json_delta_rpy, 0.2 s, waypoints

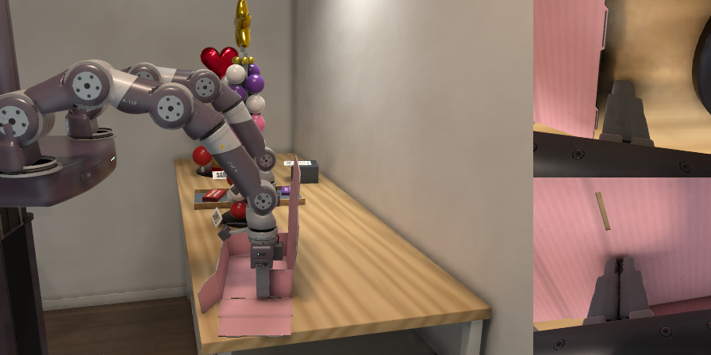R 543 -131 22, 0 -1 -100, 2 100 -1, 6. L 536 276 18, 0 0 -100, 1 100 0, 0. Base. Camera 584 -1220 572, -3 97 -25, 100 2 -1

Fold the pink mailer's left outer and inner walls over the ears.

{"right": {"position": {"x": 0.2, "y": 0.1, "z": -1.0}, "rotation": {"roll": 0.2, "pitch": 0.0, "yaw": 0.0}, "grip": 0.00}, "left": {"position": {"x": -0.4, "y": -0.7, "z": 0.2}, "rotation": {"roll": 0.1, "pitch": -0.2, "yaw": 0.0}}, "base": {"forward": 0.0, "left": 0.1, "turn_left": 0.0}}
